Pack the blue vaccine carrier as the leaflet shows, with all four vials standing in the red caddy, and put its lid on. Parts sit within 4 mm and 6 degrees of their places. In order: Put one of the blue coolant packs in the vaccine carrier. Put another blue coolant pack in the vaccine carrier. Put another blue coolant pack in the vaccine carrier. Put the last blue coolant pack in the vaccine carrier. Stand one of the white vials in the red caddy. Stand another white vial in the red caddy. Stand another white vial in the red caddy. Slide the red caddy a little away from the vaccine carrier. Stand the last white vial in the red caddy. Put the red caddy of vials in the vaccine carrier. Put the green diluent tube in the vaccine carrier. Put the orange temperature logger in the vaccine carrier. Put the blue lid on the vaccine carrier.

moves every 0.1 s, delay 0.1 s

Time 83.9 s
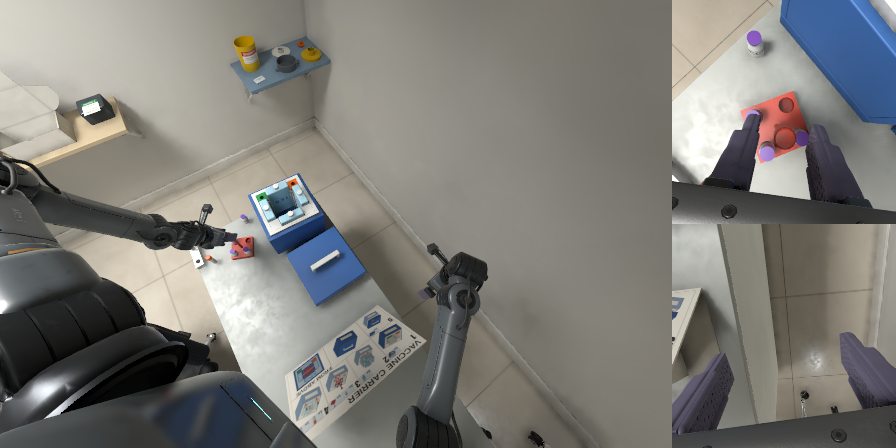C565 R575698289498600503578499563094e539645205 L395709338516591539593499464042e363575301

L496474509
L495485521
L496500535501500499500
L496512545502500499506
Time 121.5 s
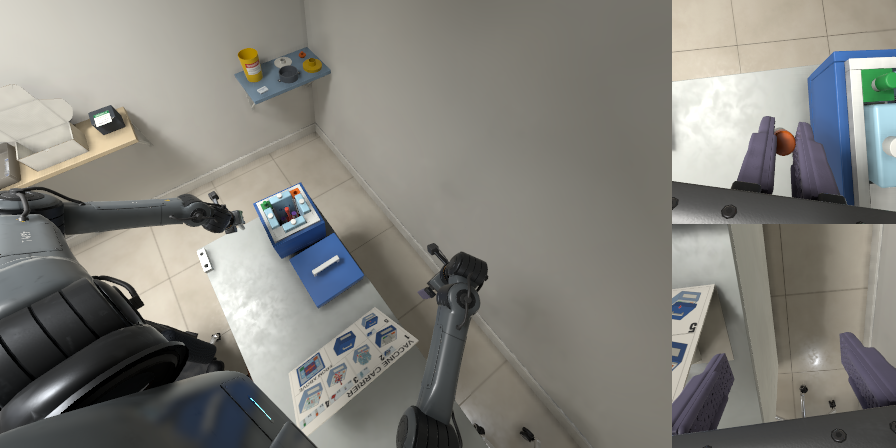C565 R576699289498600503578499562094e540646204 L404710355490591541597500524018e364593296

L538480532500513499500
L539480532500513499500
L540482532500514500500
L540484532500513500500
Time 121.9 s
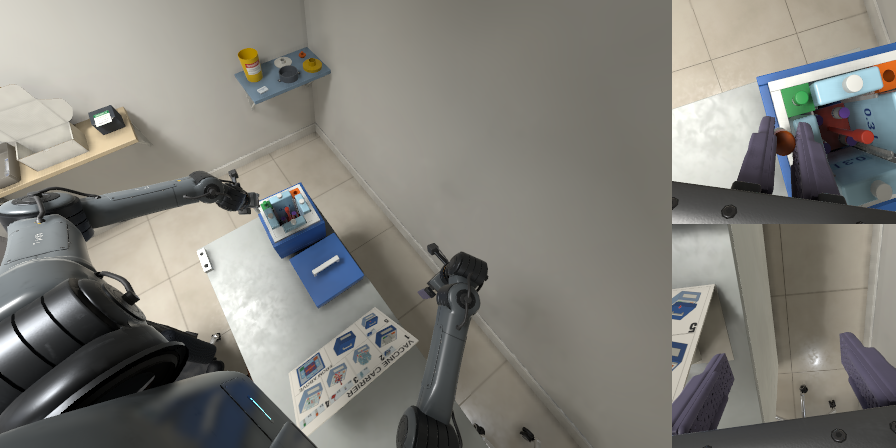C565 R576699289498600503578499562094e540646204 L421701369499591542600499505018e369600298

L540486533500513500500
L540489533500513500500
L541494533500512500500
L539500532500510500500
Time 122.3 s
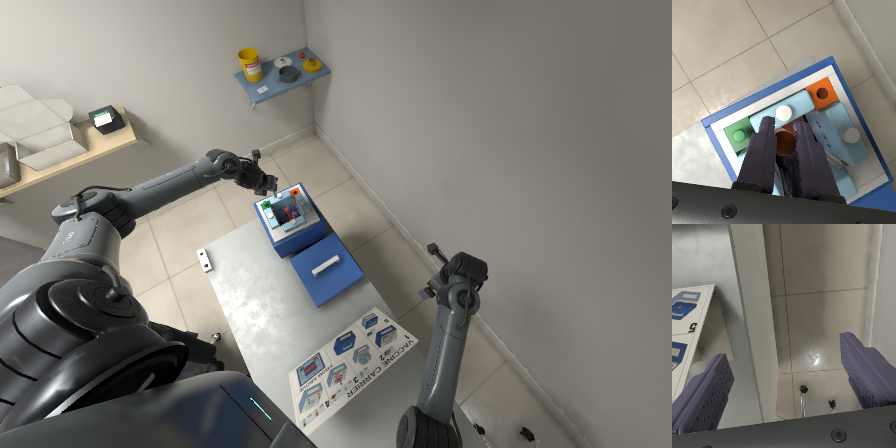C565 R576699289498600503578499562094e540646204 L439695383507591541599499484018e381609305

L532509526501507500500
L523518519501504500500
L512525510
L504526504
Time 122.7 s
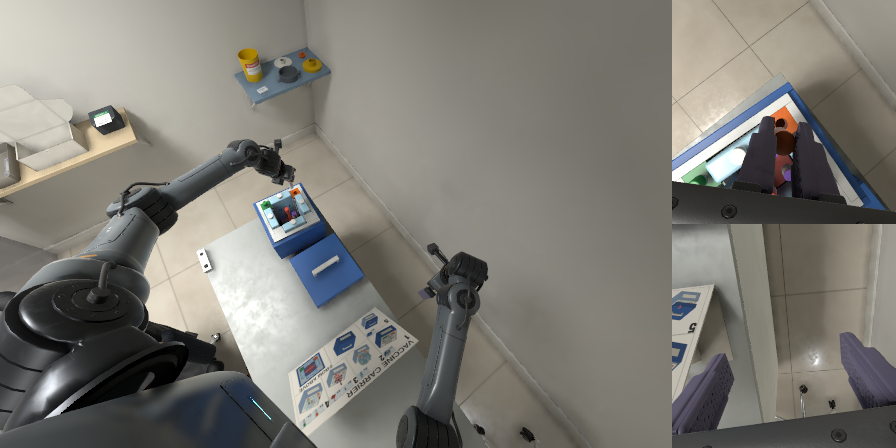C565 R576699289498600503578499562094e540646204 L453699395512591540596500473018e397615311

L500521501
L499514500500501500500
hold
L499502500
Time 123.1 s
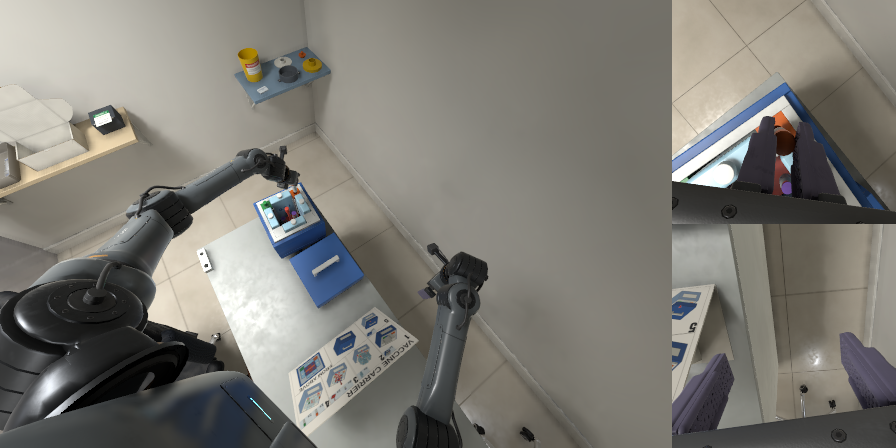C565 R576699288498600503578499562094e540646204 L454708396512591540596499472018e402619311

hold
L500500499
hold
hold
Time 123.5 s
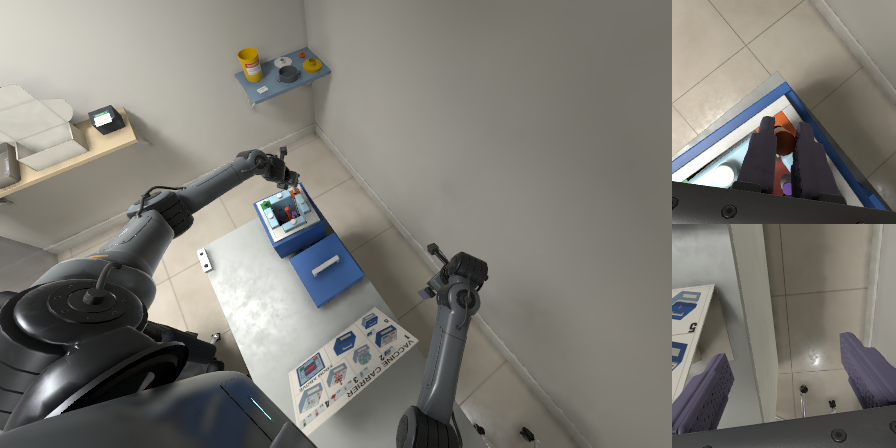C565 R576699289498600503578499562094e540646204 L454708396512591540596499472018e402619311

L500502500
L500505500
L500506500500500501500
L499506501
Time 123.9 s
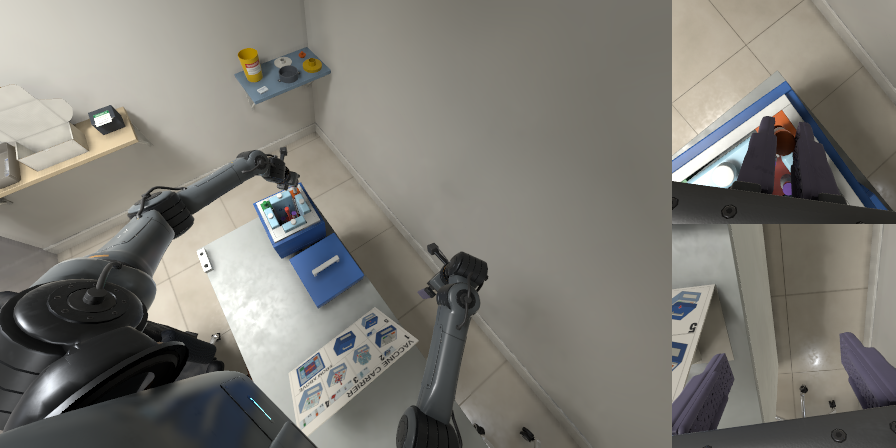C565 R576699289498600503578499562094e540646204 L454709396512591540596499472018e403619311

L500505501
L500505500
L500505500
L500506500
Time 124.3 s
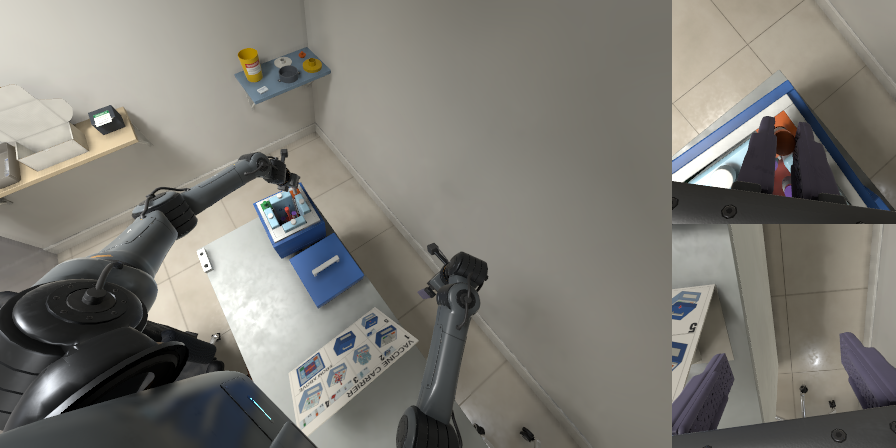C565 R576699289498600503578499562094e540646204 L454712396511591540596500472018e404620311

L501506500
L500505500
L500505500
L500506500
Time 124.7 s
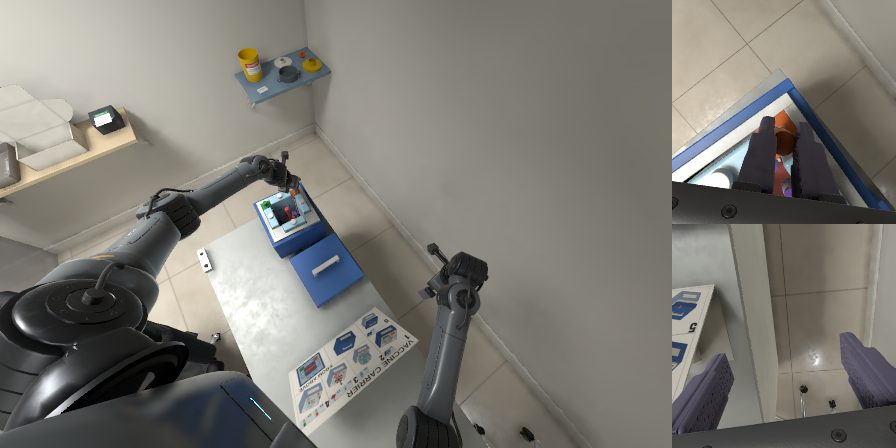C565 R576699289498600503578499562094e540646204 L454714396512591540596500472018e406621311

L500506500
L500506500
L500505500
L500505500
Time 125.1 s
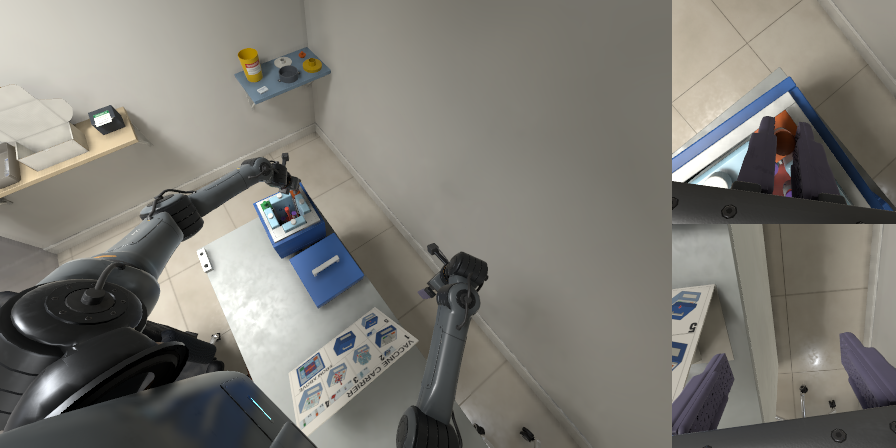C565 R576699289498600503578499562094e540646204 L454717396512591540596500472018e407621311

L499506500
L500506500
L500506500
L500505500
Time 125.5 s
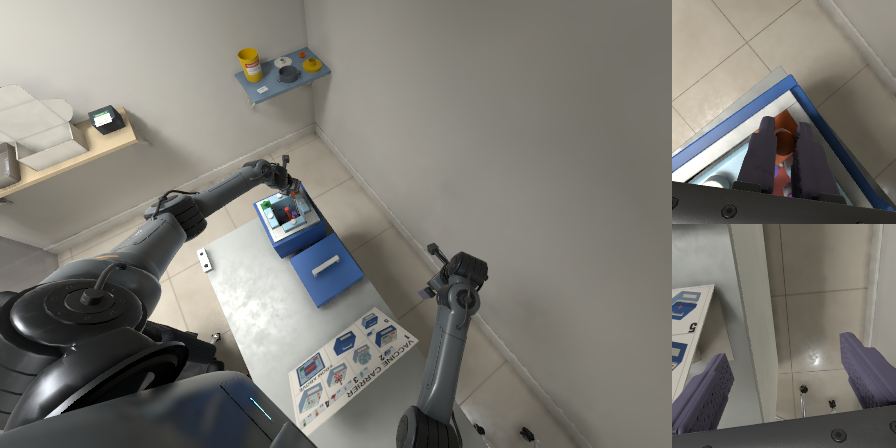C565 R576699289498600503578499562094e540646204 L454719396511591540596500472018e409622311

L501505500
L500504500
hold
hold
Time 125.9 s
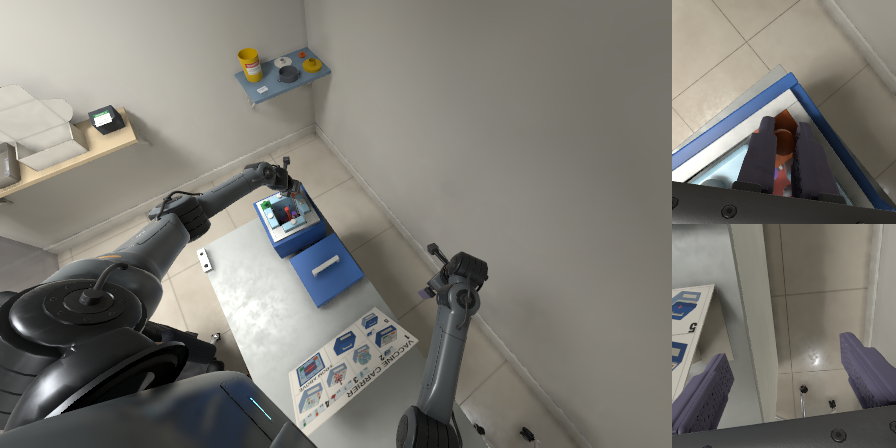C565 R576699289498600503578499562094e540646204 L454722396512591540596500472018e410623311

L500499500500500500510
L500500500500500500506
L500500500
hold
hold
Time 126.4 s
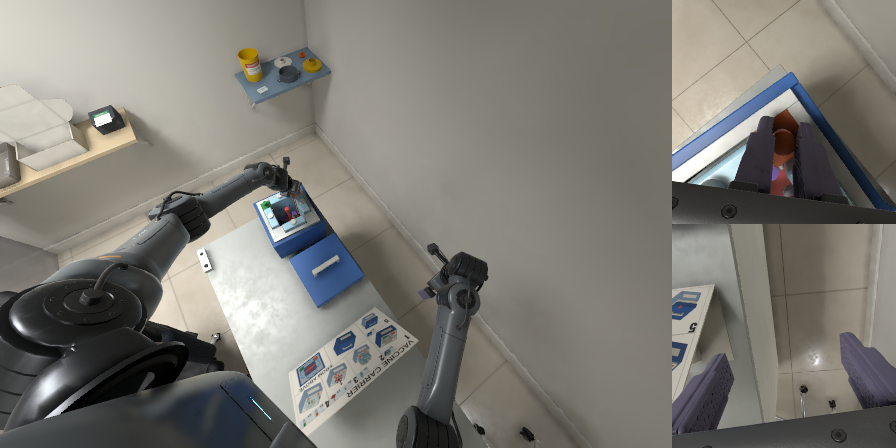C565 R576699289498600503578499562094e540646204 L454722396512591540596500472027e410623311

hold
hold
L500495499
L499489497
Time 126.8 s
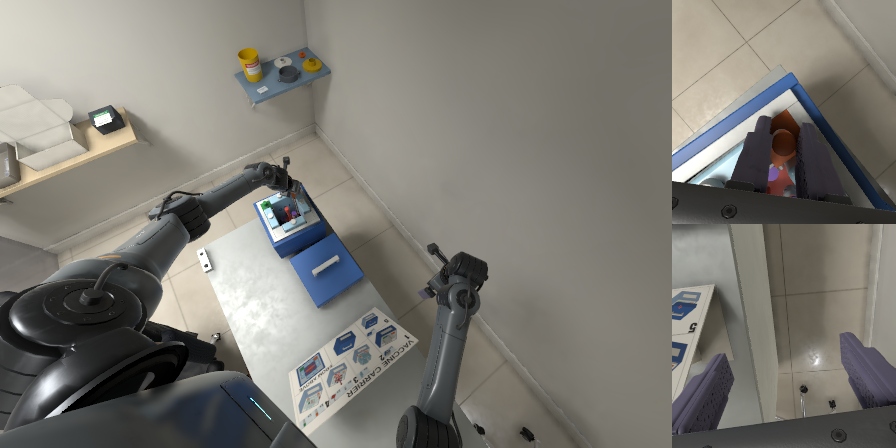C565 R576699289498600503578499562094e540646204 L454721396512591540596500472024e410623311

L499480492
L501473486e473495492
L505473475500501500500
L510479463500503500500
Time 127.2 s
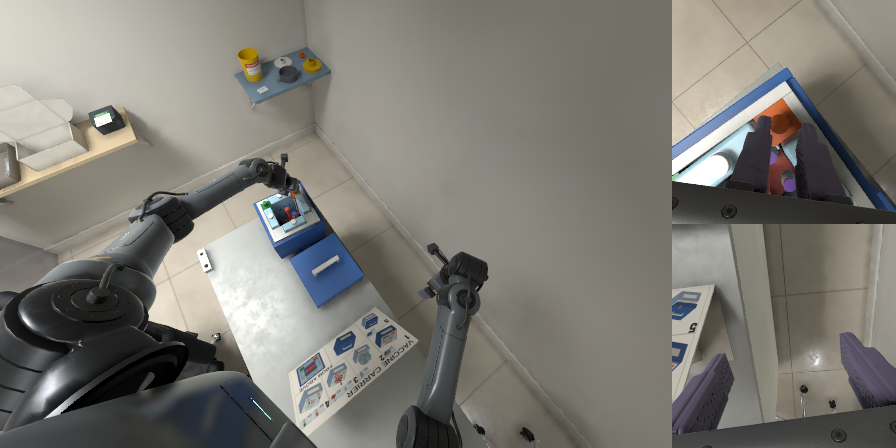C565 R576699289498600503578499562094e540646205 L455710389512591541596500471024e399620308

L514489455500508500500
L517497452500513500500
L518504451500516500500
L519509451500517499500
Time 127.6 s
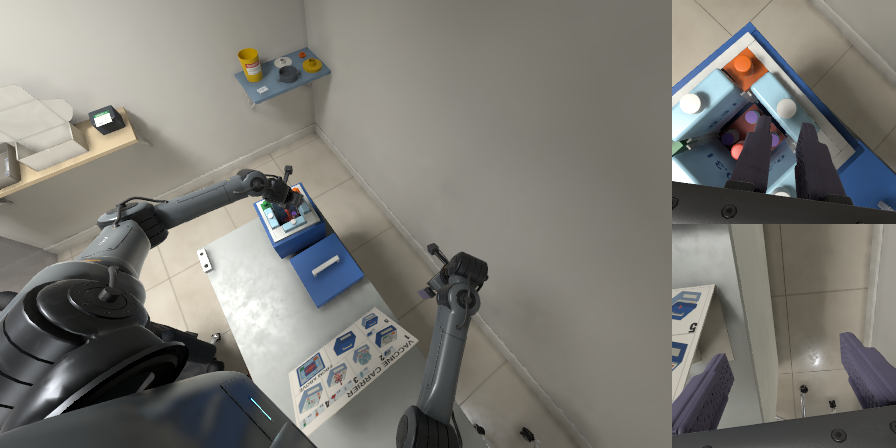C565 R576699289498600503578500562094e540646205 L461707371517591539591501458024e390618304

L519512451499517499500
L519514452499517500500
L520516453500518500500
L520518453500518499526
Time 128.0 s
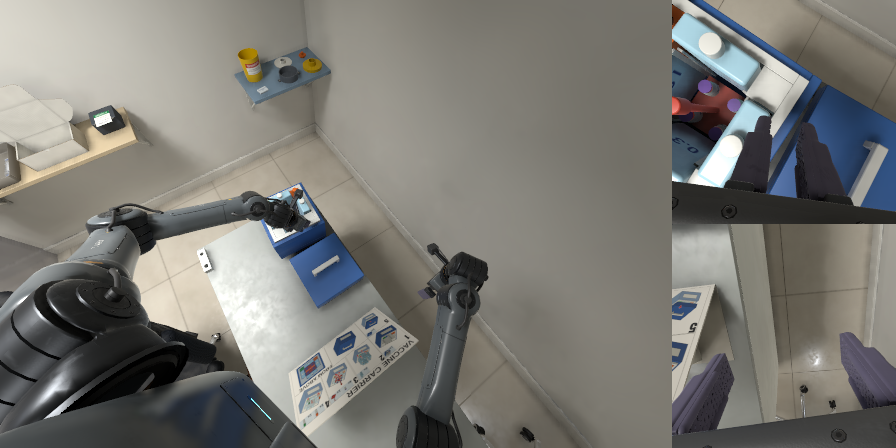C565 R576699289498600503578499562094e540646204 L469713350527591533577501436024e385618300

L518519453500517499500
L518520455500516500500
L518522457500512500500
L518522459500507500500e509519485
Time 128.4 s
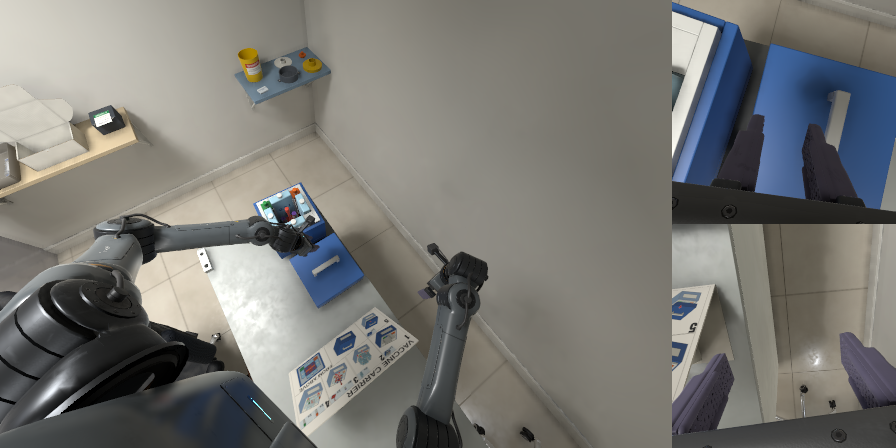C565 R576699289498600503578499562094e540646204 L477722330534591525559500419043e386622297

L514521466500503500500
L511519475
L507514485
L505509492
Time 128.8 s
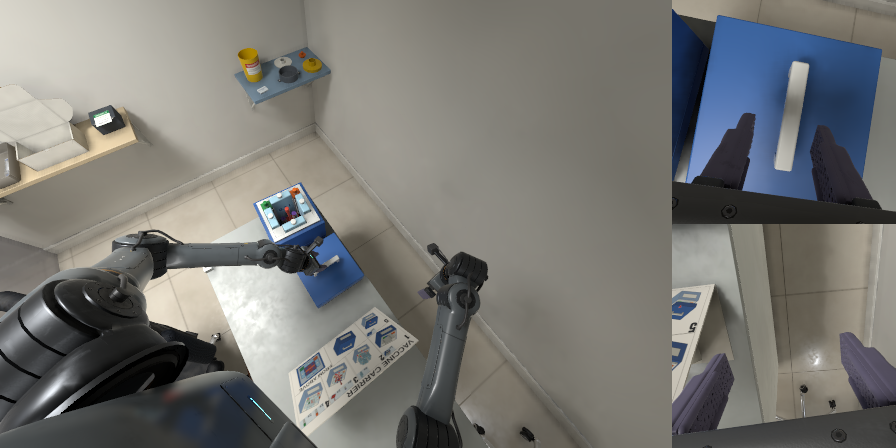C565 R576699289498600503578499562094e540646204 L483730316535591524555500416050e390629291

L502505497
hold
hold
L502503501
L505507503
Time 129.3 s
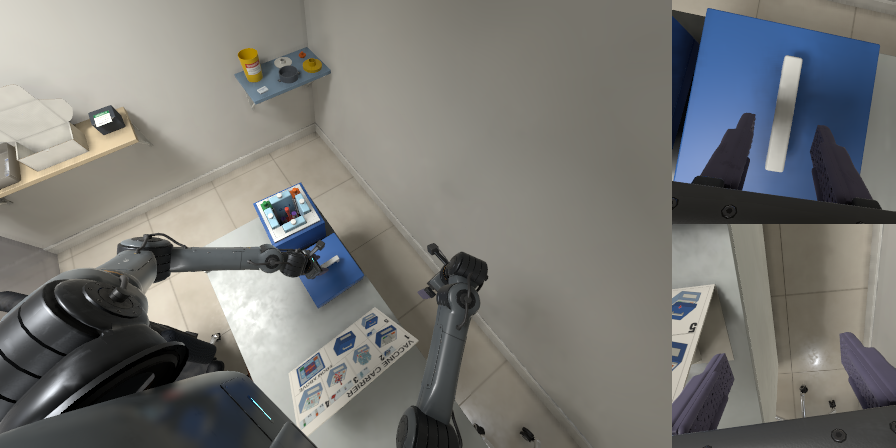C565 R576699289498600503578499562094e540646204 L484732315535590524555500416050e391631290

L508513505499501500500
L510516507
L509515506
L506512504
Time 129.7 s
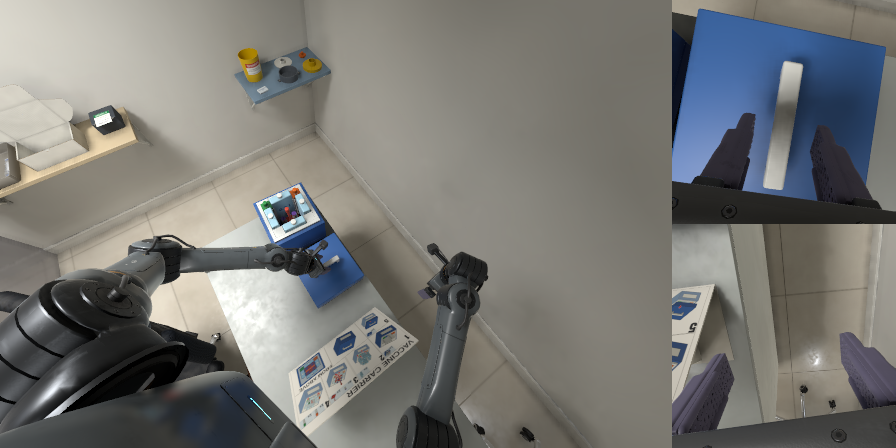C565 R576699289498600503578499562094e540646204 L487737317536591523554500416050e396634290

L503512502
L501512501
L500510499
L499506500
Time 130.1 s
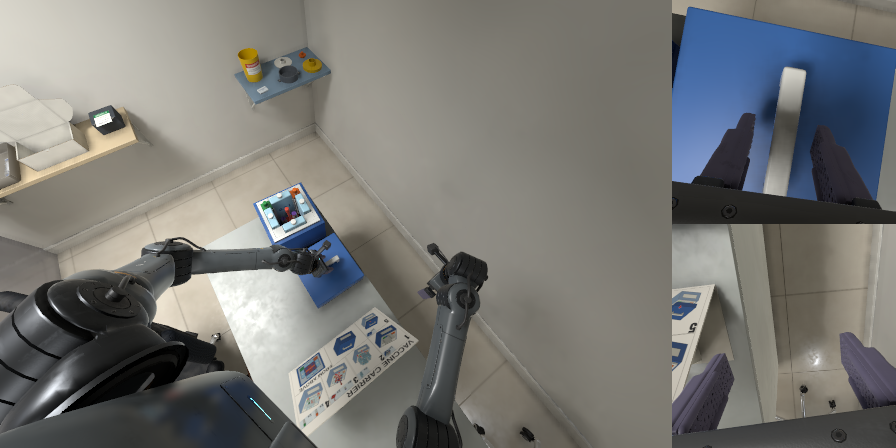C565 R576699289498600503578499562094e540646204 L489743318536591522554500416050e401637289

L499503501
hold
hold
L500500499500500500460
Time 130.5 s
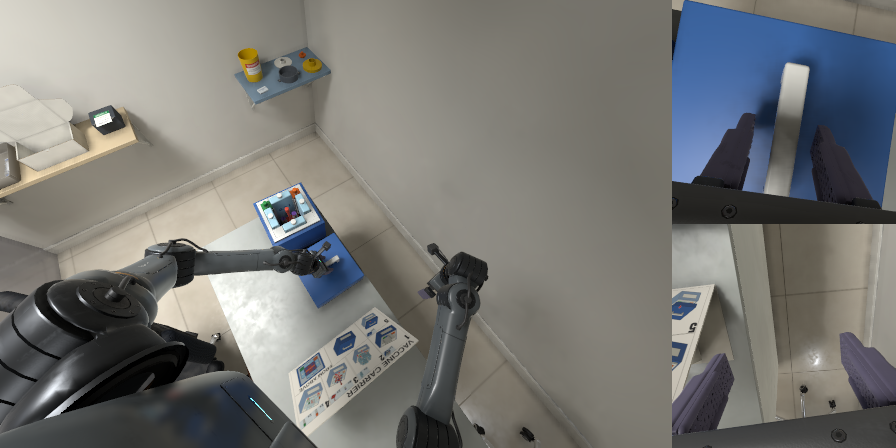C565 R576699289498600503578499562094e540646204 L488745318536591523554500416050e401637289

L500500500500500500460
L500501500500500500460
hold
L501500500500500500460
hold
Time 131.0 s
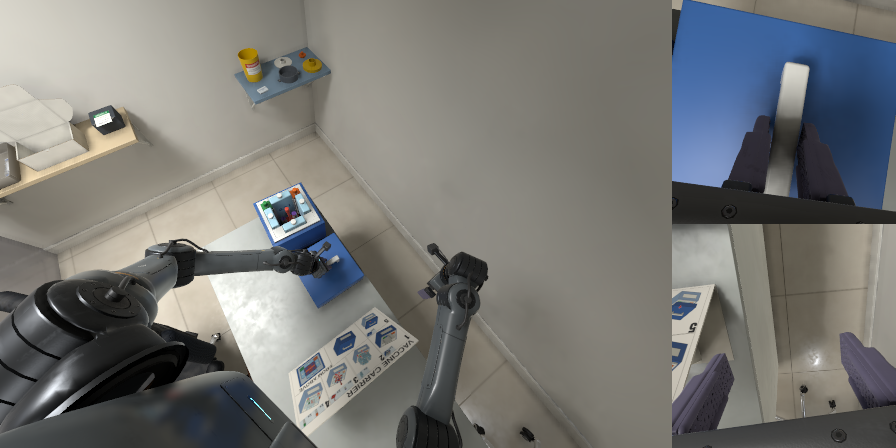C565 R576699289498600503578499562094e540646204 L488745318536591523554500416020e402637289

hold
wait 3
L500493500
L500484500
L500472501
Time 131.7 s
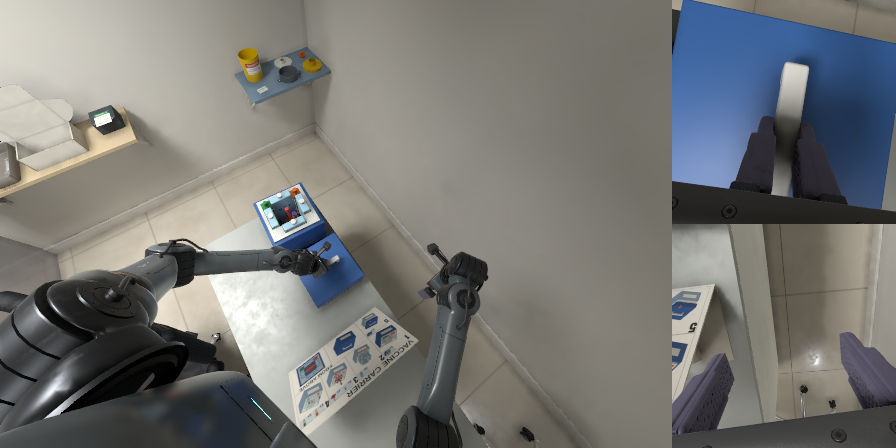C565 R576699288498600503578499562094e540646204 L488744318535591522554500416020e401637289

L499461501
L500452500e479484507
L500448500e480483507
L501447500500501500500
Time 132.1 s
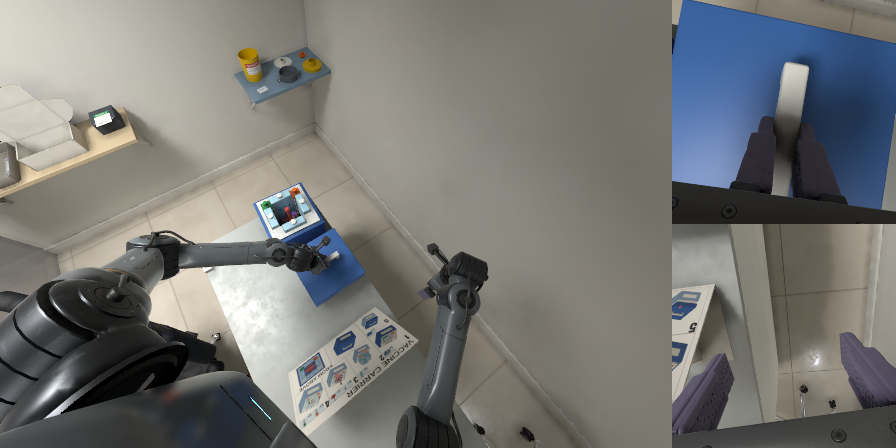C565 R576699289498600503578499562094e540646205 L488728318535591523554500416020e394631292

L500448501500502500500
L500451503
L497455505501501499500
L491459514
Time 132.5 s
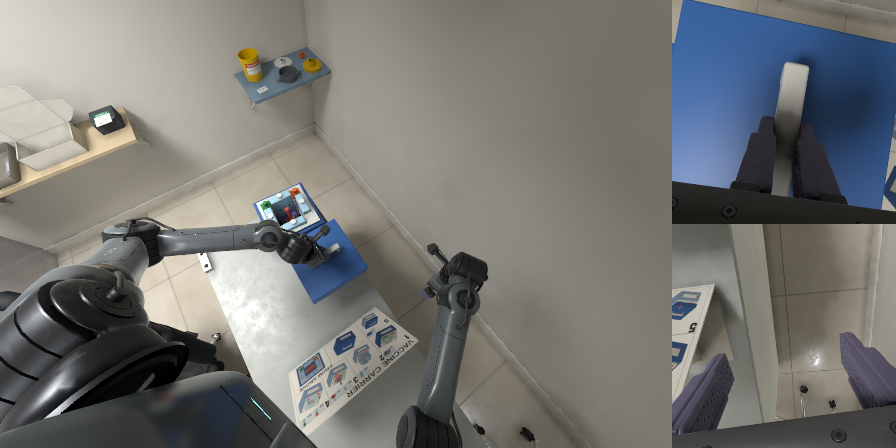C565 R576699289498600503578499562094e540646205 L488706318535591522553500415020e388623297

L482464524500501500500
L476470533
L472475538500501500500
L469480541500502500500
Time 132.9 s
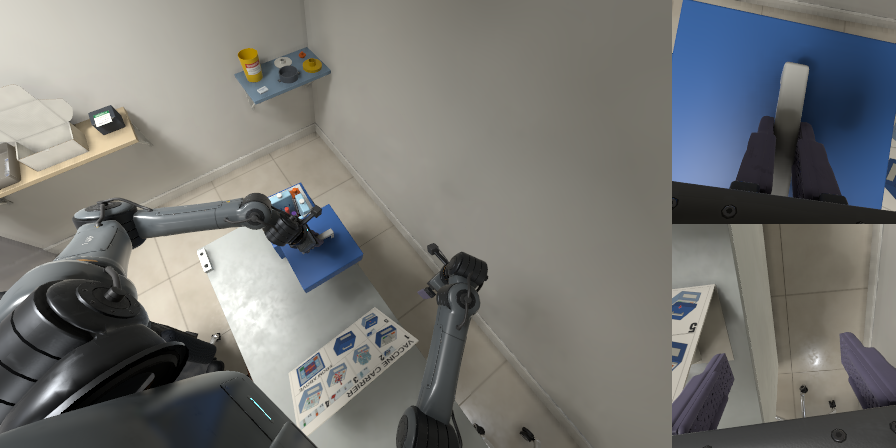C565 R576699289498600503578499562094e540646204 L481690327536591522552500414020e381612303

L468484542
L469487542
L468490542501501500500
L467494543
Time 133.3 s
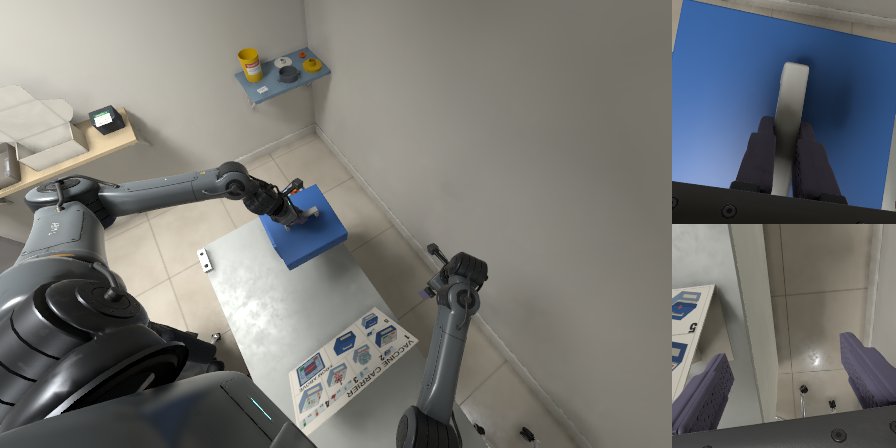C565 R576699288498600503578499562094e540646204 L468683345537591521550499413020e375598306

L468498543
L470504541
L472510536501500501500
L480518526
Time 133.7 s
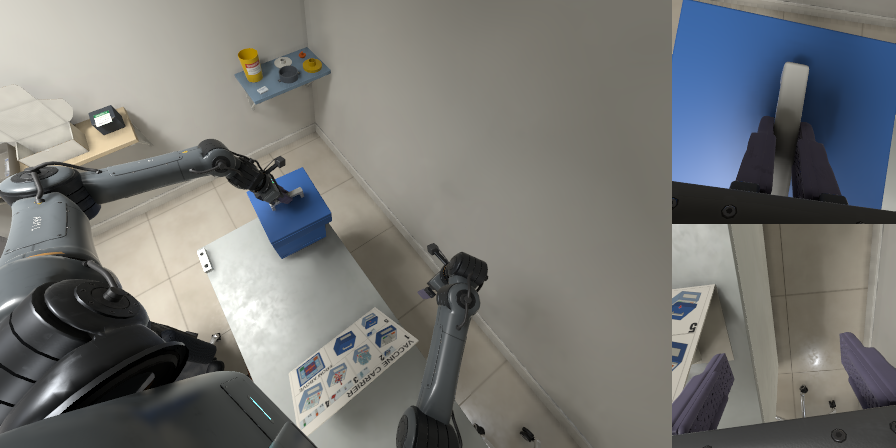C565 R576699289498600503578499562094e540646204 L454683364537590521549500413020e373592307

L489525515500500500500
L496529506
L498529501
L500521500
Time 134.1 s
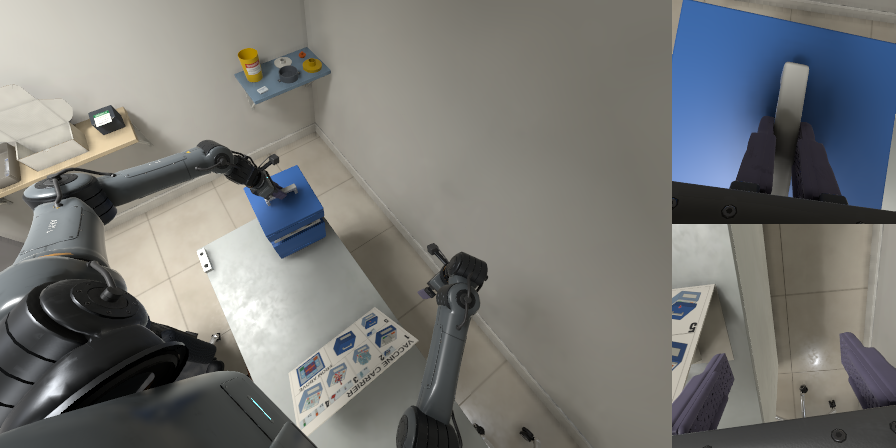C565 R576699288498600503578499562094e540646204 L448693372537591520548500412020e377599307

L500513500
hold
L500501500
hold
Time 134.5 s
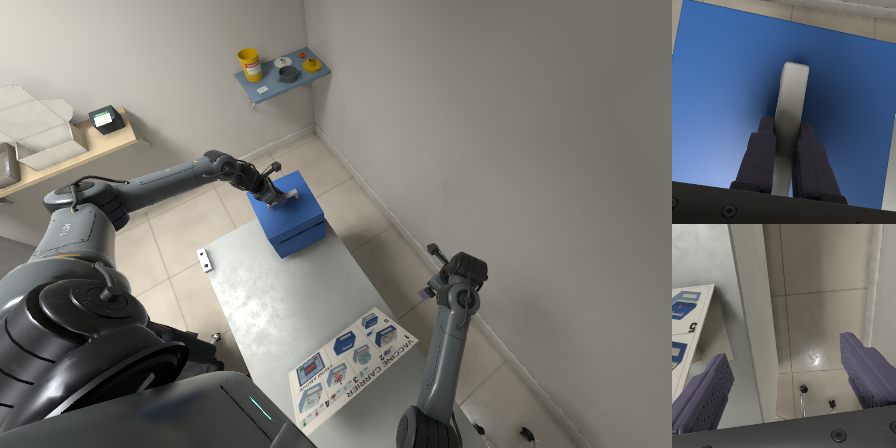C565 R576699288498600503578499562094e540646204 L448700371537591521549500413020e379603306

hold
hold
hold
L500498501
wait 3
L500500501500501500500
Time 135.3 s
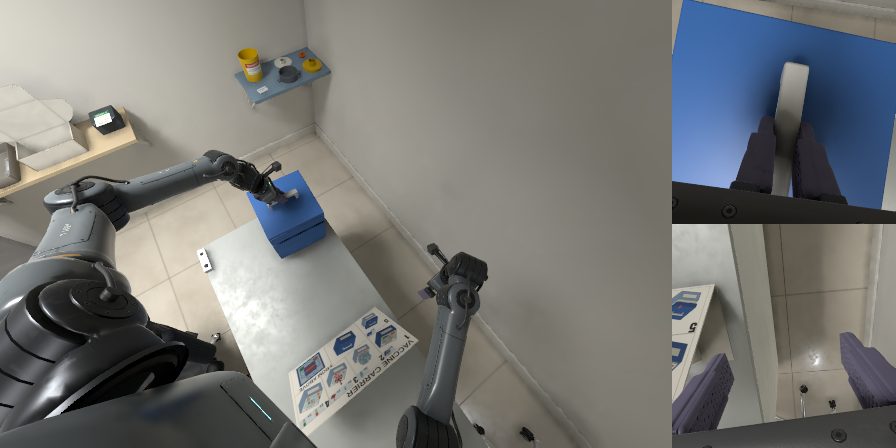C565 R576699288498600503578499562094e540646204 L448700372537591521549500413020e379603307

L500502501
L500504500
L499505499
L499505500
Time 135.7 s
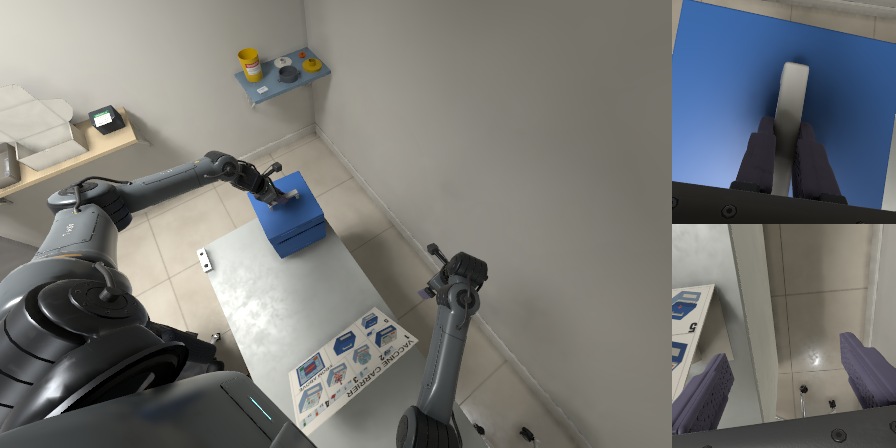C565 R576699288498600503578499562094e540646204 L448701372537591520548500412020e380604307

L500505500
L500504500
L500504500
L500504500
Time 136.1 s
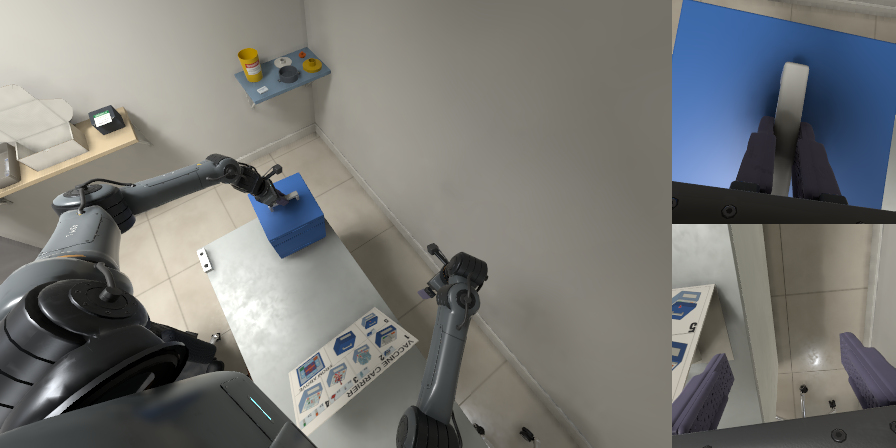C565 R576699288498600503578499562094e540646205 L448704372537591520548500412020e380605306

L500502500
hold
hold
L500500501500500500524
hold
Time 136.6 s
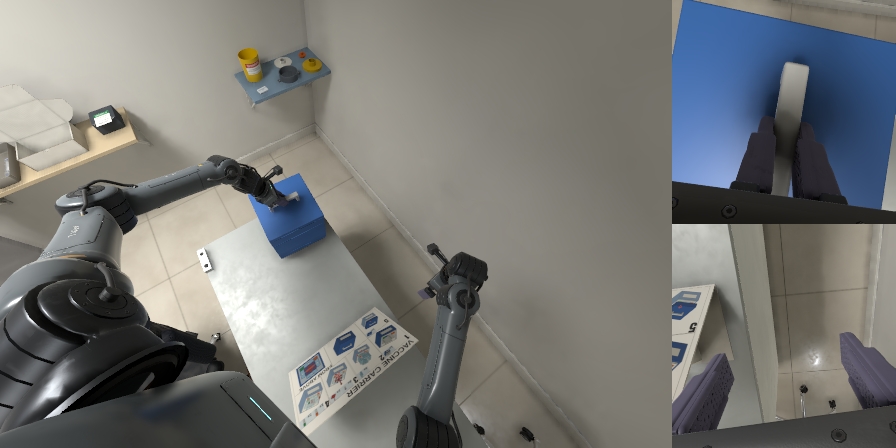C565 R576699288498600503578499562094e540646204 L448705372537591520548500412020e381606306

hold
L500500500500500500500
hold
hold
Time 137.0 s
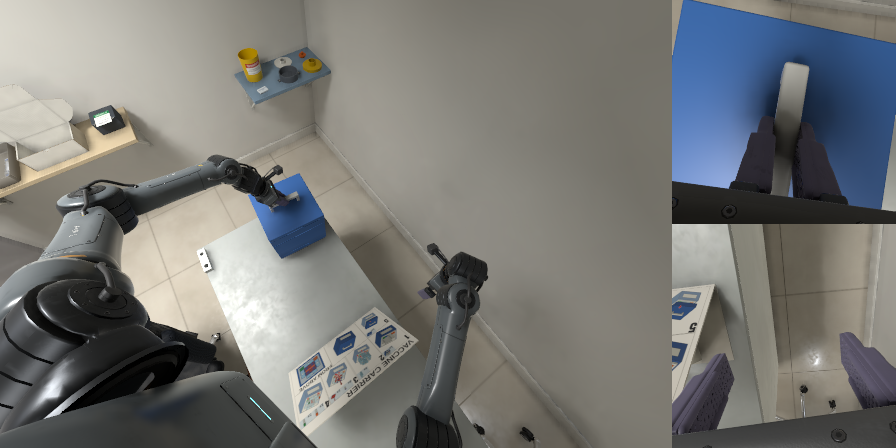C565 R576699288498600503578499562094e540646204 L448705372537591520548500412026e381606306

L499500499
hold
L499498500e498502497
L499493499
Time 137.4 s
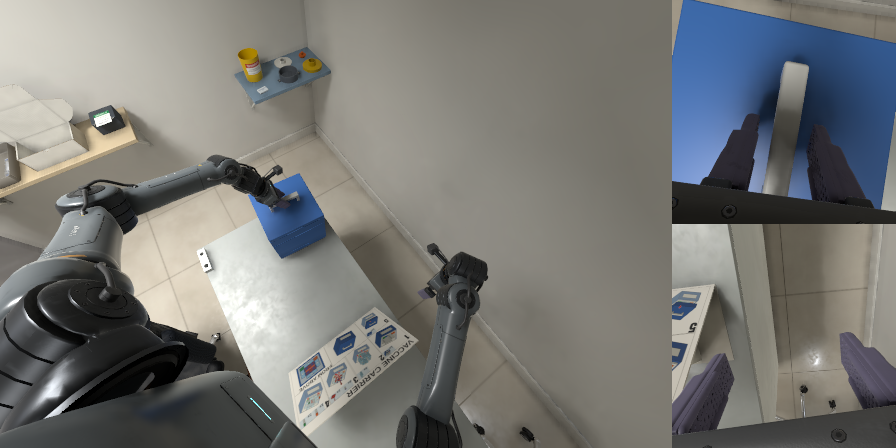C565 R576699289498600503578499562094e540646204 L448705372537591520548500412044e381606306

L498485498
L498473500
L499467497
L499466489
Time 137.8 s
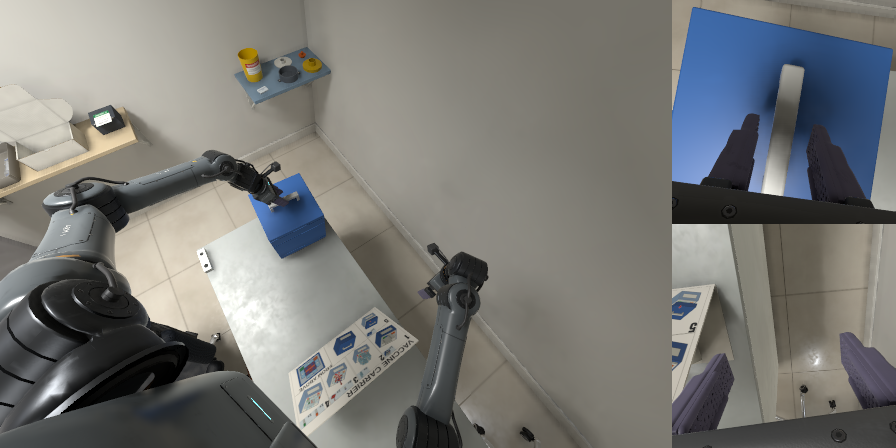C565 R576699288498600503578499562094e540646205 L447698371537591520548500412044e378602306

L498469478
L496476467
L497483462
L498490464
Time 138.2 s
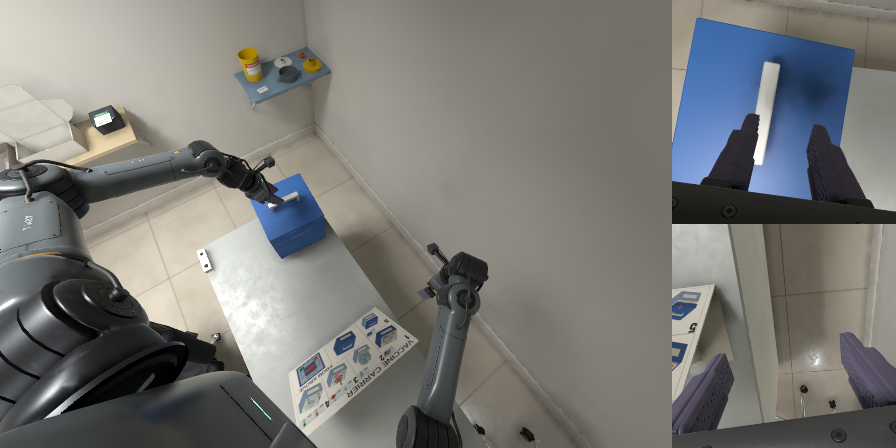C565 R576699289498600503578500562094e540646205 L446684360537591520548500412044e368582305

L498496473
L499500483
L500501491
hold
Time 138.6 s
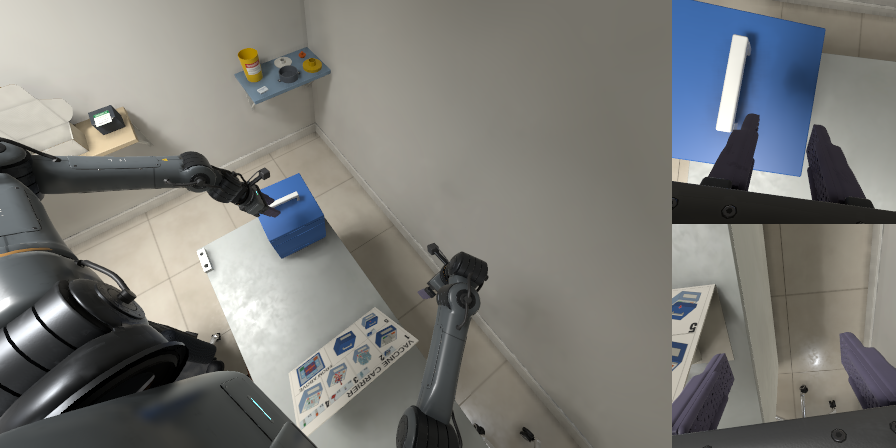C565 R576699289498600503578500562094e540646205 L445682350537591520548500412044e367574305

hold
hold
hold
hold
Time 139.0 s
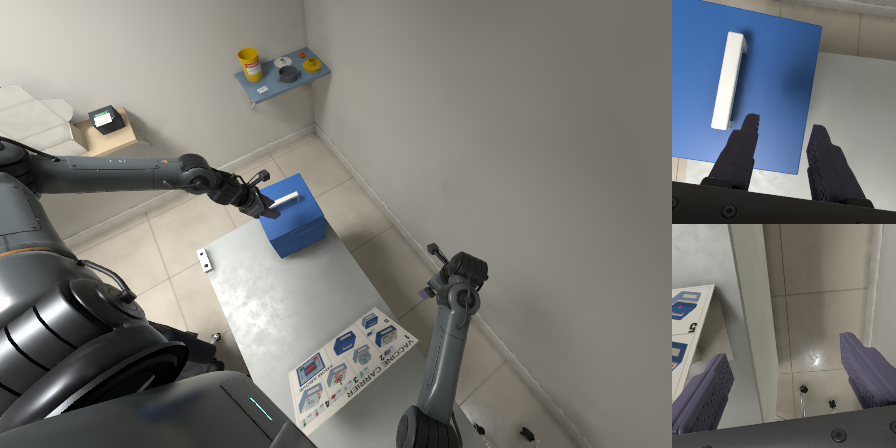C565 R576699289498600503578499562094e540646204 L445682349537591520548500412044e367574305

hold
hold
hold
hold
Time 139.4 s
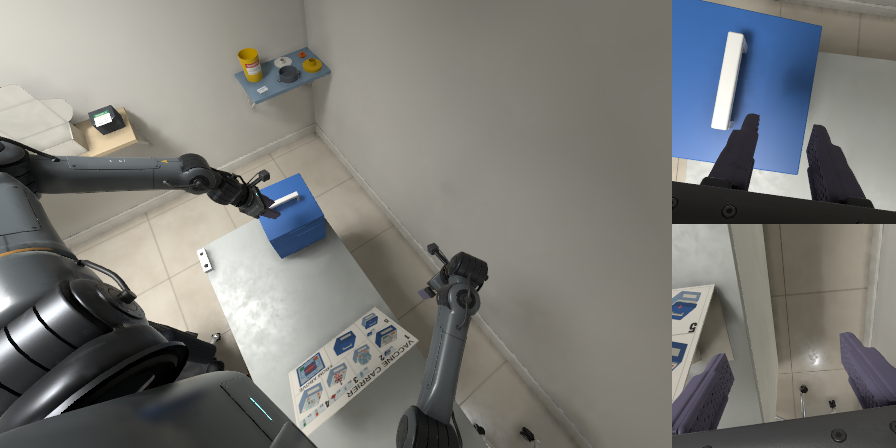C565 R576699289498600503578499562094e540646204 L445682349537591520548500412044e367574305

done
